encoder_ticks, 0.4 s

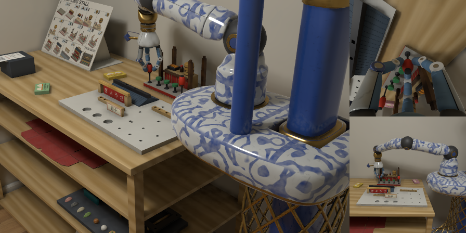R joints -8 76 -59 59 60 72 49, 643 -178 84, -1 -2 -100, -3 -100 2, 21, tips 0 -18 147, 16 9 147, -16 10 147. Torso joints 590. Base. Camera -598 903 647, 64 -64 -43, -70 -72 1
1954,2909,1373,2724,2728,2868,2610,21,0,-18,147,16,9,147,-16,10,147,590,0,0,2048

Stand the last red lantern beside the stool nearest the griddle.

1955,2909,1373,2723,2728,2869,2610,22,0,-19,147,18,9,147,-17,10,147,590,0,0,2048
